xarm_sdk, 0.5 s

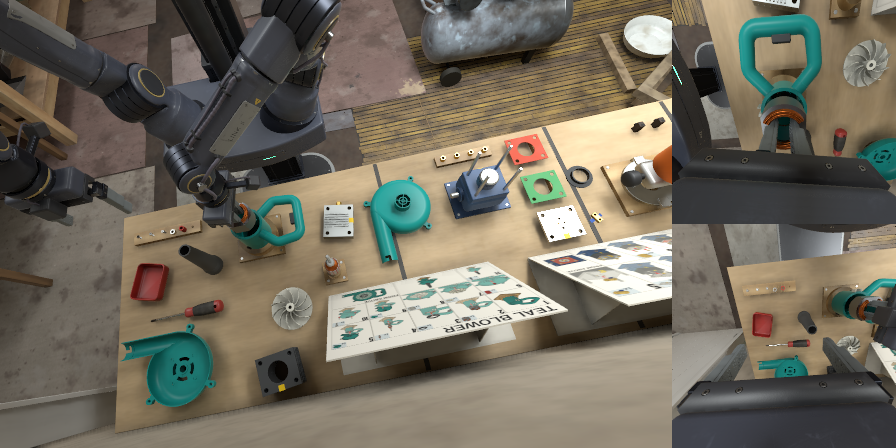R 381 -222 339, 1 -1 -100, 0 100 -1, 110. L 371 -4 177, 0 -1 -100, 99 -15 0, 16. Base. Camera 713 246 888, -36 -3 -93, 18 98 -10
right.set_servo_cartesian([380.5, -222.4, 338.9, -179.7, 0.4, 179.8])
right.set_gripper_position(850)
left.set_servo_cartesian([370.9, -4.1, 176.7, 179.8, 0.5, 81.4])
left.set_gripper_position(122)
base.move(0.0, 0.0, 0.0)

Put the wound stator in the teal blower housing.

right.set_servo_cartesian([380.7, -222.5, 338.8, -179.8, 0.3, 179.8])
left.set_servo_cartesian([371.1, -3.3, 146.7, 179.8, 0.4, 81.4])
left.set_gripper_position(151)
base.move(0.0, -0.1, 0.0)
